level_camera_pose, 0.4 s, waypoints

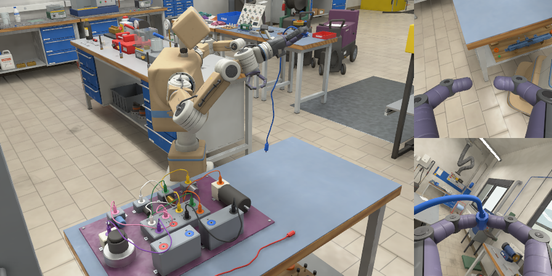R 326 253 1309, 90 -31 32, 11 -54 -83, 9, tips 0 -15 130, 0 11 131. L 265 700 2027, 28 67 -69, -94 6 -33, 26, tips 0 22 130, 0 -21 131. Base. Camera 906, -2 44 90, 100 4 0
R582563577590469532511446417009t500500500i500500500 L566675757528567431406506467026t500500500i500500500 B500500500

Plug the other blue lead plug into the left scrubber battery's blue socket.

R582564577590469532511446417000t500511494i500480486 L567675757529567432406507466026
